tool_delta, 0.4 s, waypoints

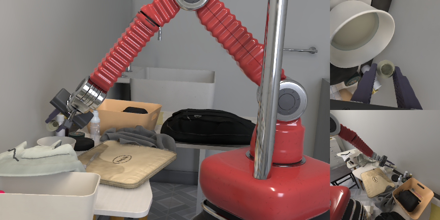R -351 392 1513, -54 53 66, -74 -67 -8, 34. Camera 498, 1 21 98, 100 -4 0

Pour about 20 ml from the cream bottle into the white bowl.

R500500500500500500494
